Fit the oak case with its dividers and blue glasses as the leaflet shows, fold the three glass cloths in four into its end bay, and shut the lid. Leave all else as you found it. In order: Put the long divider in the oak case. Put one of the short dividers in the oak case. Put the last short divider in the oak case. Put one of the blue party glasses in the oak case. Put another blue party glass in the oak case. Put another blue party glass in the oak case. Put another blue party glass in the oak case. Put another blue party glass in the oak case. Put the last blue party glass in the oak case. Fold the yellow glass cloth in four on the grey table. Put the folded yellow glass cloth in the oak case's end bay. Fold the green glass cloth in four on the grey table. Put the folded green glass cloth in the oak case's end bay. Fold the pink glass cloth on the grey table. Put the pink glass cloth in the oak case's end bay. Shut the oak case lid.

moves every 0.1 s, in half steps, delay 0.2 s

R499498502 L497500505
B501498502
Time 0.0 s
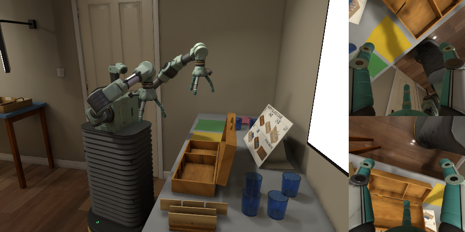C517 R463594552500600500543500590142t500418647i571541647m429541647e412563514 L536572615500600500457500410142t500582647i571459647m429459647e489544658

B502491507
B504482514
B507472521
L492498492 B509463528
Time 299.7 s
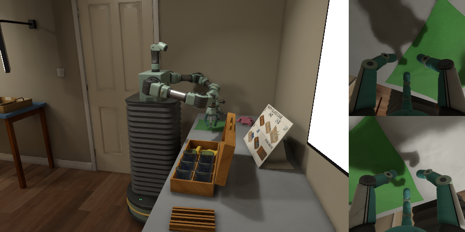C517 R568657693500600500405500470050t500467647i528516647m471516646e538592631 L584657757501600500573500431050t500533647i529483647m472484647e550582819

R498498509
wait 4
R500500506 L499504511
R500504506 L499508511
R500510506 L499514511498498501500
R500516506 L497522511
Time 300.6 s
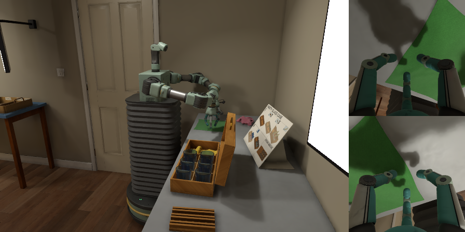C517 R568657693500600500405500470050t500467647i528516647m471516646e538592631 L584657757501600500573500431050t500533647i529483647m472484647e550582819

R500522506 L497528511
R500528506 L497532511
R500528506 L497532511501498502500
R500526506 L496530509
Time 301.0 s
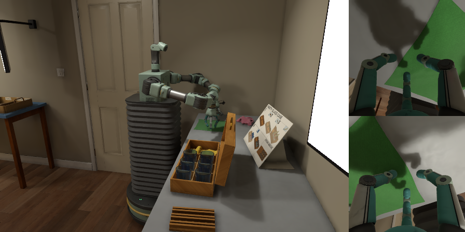C517 R568660693500600500405500470050t500467647i528516647m471516646e537594632 L584659758500600500573499432050t500533647i529483647m472484647e550584819

R500520506 L498524507
R499516504 L497518505
R501510504 L499512504
R501506502 L499508504
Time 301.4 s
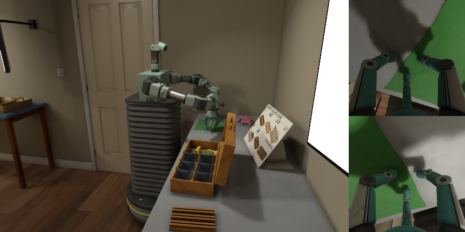C517 R568664694500600500405500470050t500467647i528516647m471516646e537597633 L583665759500600500574500432050t500533647i529483647m472484647e550587818

Lm499500500
hold
L499506504
hold
Rm500501501
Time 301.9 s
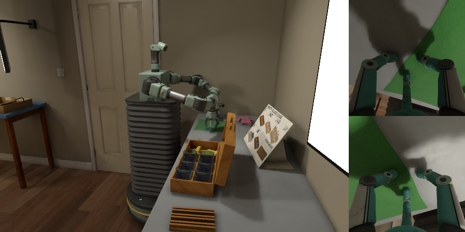C517 R568665694500600500405500470050t500467647i528516647m471516646e537598632 L583665759500600500574500432050t500532647i529483647m472483646e550587818

Ri501501500 Lt500501500
hold
Li500501500
R499502502t500505500i495497500m504498500 Lt500496500i496503500m503503500
R499502504i495497500 L499506502
Rt500505500m504497500 L498506501t500496500i496502500
R502502506t500505500i495497500m504498500 Lt500496500i496502500m504502500
R502502506t500505500i495497500m504498500 L498506499t500496500i496502500
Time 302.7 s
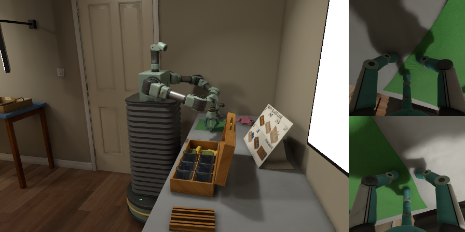C517 R568665694500600500405500470042t500471647i525514647m474515646e537598632 L583665759500600500574500432044t500530646i526485647m474485646e550587818

Rt500505500m504498500 L498506499500500500500t500496500i496502500
R499502504t500505500i495497500m504498500 L498506499t500496500i496502500m503502500
R499502504t500505500i495497500m504498500 L497506497t500496500i496503500
Rt500505500i495497500m504498500 Lt500496500i496503500m503502501
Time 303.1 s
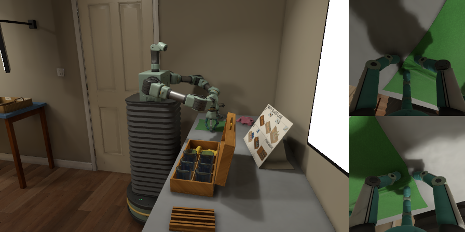C517 R569665695500600500405500470032t500477647i520512647m478513646e537598633 L583665758500600499574500432036t500526646i522487647m477486646e550587818

R499502504t500505500i495497500m504498500 L495506497t500496500i496503500m503502501
Rt500505500i495497500m503498501 L495504497t500496500i496502500
R499502502t500505500i495497500m503498501 L497506497t500496500i496502500m503502500
R497502503t500505500i495497500m504497501 L497506497t500496500i496502500m503502500
